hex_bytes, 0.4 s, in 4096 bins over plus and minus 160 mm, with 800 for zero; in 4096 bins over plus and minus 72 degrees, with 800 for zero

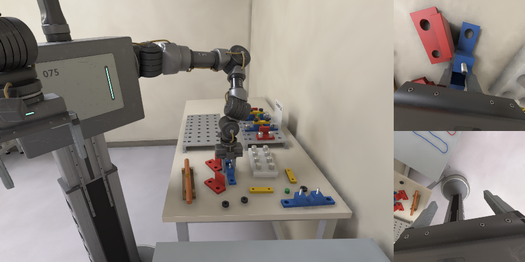R -287 221 350, 0 100 0, -72 0 -69, 110. L 105 596 833, 0 100 0, 100 0 6, 30. Camera 611, -3 43 90, 100 6 0

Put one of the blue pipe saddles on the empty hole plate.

8008008008008008000008A285362280180379DFF7
